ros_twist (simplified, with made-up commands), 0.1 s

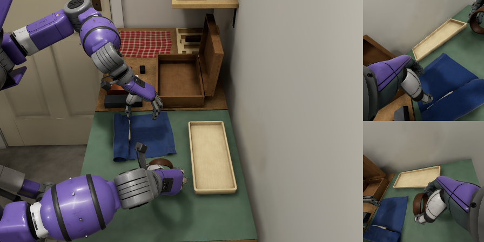R 627 -188 934, -26 78 -57, 93 5 -36, 65, tips 15 9 124, 21 88 125, 5 90 125, -12 84 122. L 564 53 923, -10 3 -99, -100 -2 10, 62, tips 15 -8 124, 21 -85 125, 4 -85 125, -13 -87 122. Base. Camera 649 -789 1634, 4 75 -66, 100 -4 2

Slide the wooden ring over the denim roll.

right_twist: {linear: {x: -0.060, y: -0.038, z: -0.018}, angular: {x: -1.07, y: -0.10, z: 0.07}}
right_gripper: {position: 0.050}
right_thumb: {thumb_x: 0.000, thumb_y: 0.000, thumb_z: 0.000}
right_index: {index_x: 0.000, index_y: 0.000, index_z: 0.000}
right_middle: {middle_x: 0.000, middle_y: 0.000, middle_z: 0.000}
right_ring: {ring_x: 0.000, ring_y: 0.000, ring_z: 0.000}
left_twist: {linear: {x: 0.149, y: 0.131, z: -0.062}, angular: {x: -0.16, y: -0.20, z: -0.17}}
left_gripper: {position: 0.042}
left_thumb: {thumb_x: 0.000, thumb_y: -0.031, thumb_z: 0.000}
left_index: {index_x: 0.000, index_y: 0.037, index_z: 0.000}
left_middle: {middle_x: 0.000, middle_y: 0.038, middle_z: 0.000}
left_ring: {ring_x: 0.000, ring_y: 0.040, ring_z: 0.000}
cmd_vel: {linear: {x: 0.000, y: 0.000}, angular: {z: 0.00}}
